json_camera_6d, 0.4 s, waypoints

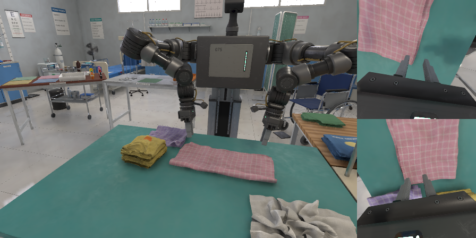R 56 70 942, 11 98 18, -28 20 -94, 32. L 382 98 891, -20 95 26, 26 -20 94, 36. Base. Camera 1277, 0 -93 -37
{"right": {"position": [0.056, 0.070, 0.942], "rotation": [0.954, -0.055, -0.296, -0.280, 0.204, -0.938], "gripper": 0.032}, "left": {"position": [0.382, 0.098, 0.891], "rotation": [-0.944, -0.255, 0.209, 0.264, -0.205, 0.943], "gripper": 0.036}, "base": [0.000, 0.000, 0.000]}

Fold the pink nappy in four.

{"right": {"position": [0.091, 0.104, 0.860], "rotation": [0.950, -0.026, -0.310, -0.288, 0.305, -0.908], "gripper": 0.032}, "left": {"position": [0.319, 0.096, 0.901], "rotation": [-0.942, -0.246, 0.229, 0.292, -0.265, 0.919], "gripper": 0.039}, "base": [0.000, 0.000, 0.000]}
